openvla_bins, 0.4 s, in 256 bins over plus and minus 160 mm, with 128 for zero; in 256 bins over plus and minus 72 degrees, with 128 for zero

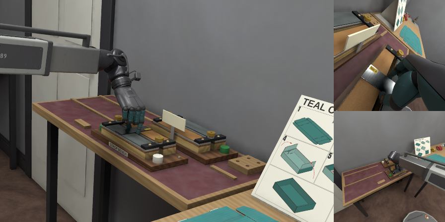R -106 57 1440, -7 96 27, 62 26 -74, 15, tips 15 22 122, 16 71 123, 7 32 70, -8 28 65, -16 31 57. Base. Camera 527, 9 -96 -28

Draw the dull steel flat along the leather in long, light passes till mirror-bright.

151 138 100 128 128 128 0 128 128 128 128 128 128 128 128 128 128 128 128 128 128 128 128 128 128
